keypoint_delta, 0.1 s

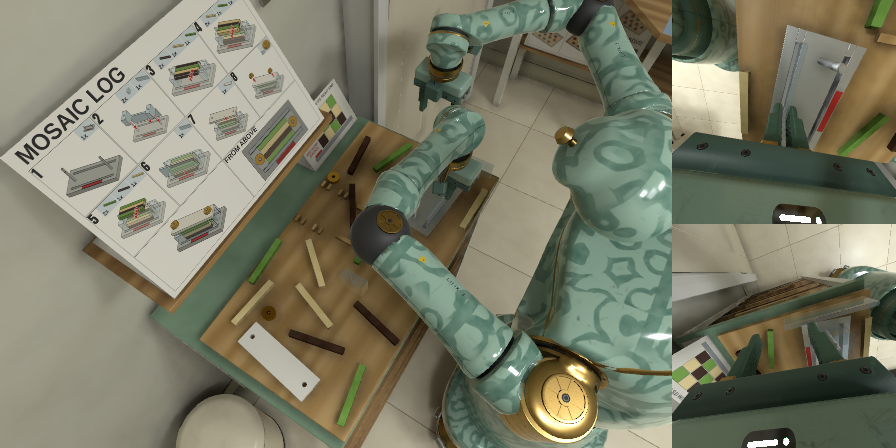R 171 830 747, 1 100 1, 79 0 -61, 64. L 176 889 568, 1 100 0, -79 1 61, 7. Base. Camera 972, -6 87 49, 100 7 0

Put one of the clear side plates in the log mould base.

R500500500 L501504500504500496493501504 B500500500
